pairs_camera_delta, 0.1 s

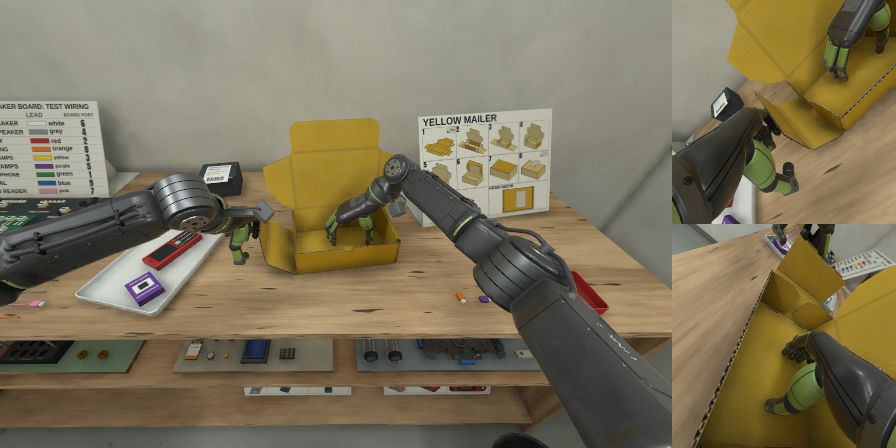R 37 45 684, -1 77 64, -100 -3 3, 74, tips 15 0 124, 21 89 125, 4 90 124, -12 91 122, -27 92 108. L -184 54 568, 1 77 64, -8 64 -77, 29, tips 16 -16 107, 16 -77 108, 6 -44 74, -10 -40 66, -21 -39 59. Base. Head 0 39. Camera 480, 0 -78 -63

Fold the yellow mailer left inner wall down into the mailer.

R: position x=+4 y=+18 z=+12 rotation rx=-0.7 ry=+0.6 rz=-0.6 grip=-3 thumb thumb_x=+0 thumb_y=+4 thumb_z=+1 index index_x=+0 index_y=+1 index_z=+1 middle middle_x=+0 middle_y=+1 middle_z=+1 ring ring_x=+0 ring_y=+0 ring_z=+0 little little_x=+0 little_y=+0 little_z=+0 | L: position x=-16 y=-4 z=+4 rotation rx=+5.0 ry=+6.2 rz=+4.3 grip=-1 thumb thumb_x=+0 thumb_y=+0 thumb_z=+0 index index_x=+0 index_y=+0 index_z=+0 middle middle_x=+0 middle_y=+0 middle_z=+0 ring ring_x=+0 ring_y=+0 ring_z=+0 little little_x=+0 little_y=+0 little_z=+0 | base forward=+0 left=+0 turn_left=+0.0 | head pan=+0.1 tilt=+0.2
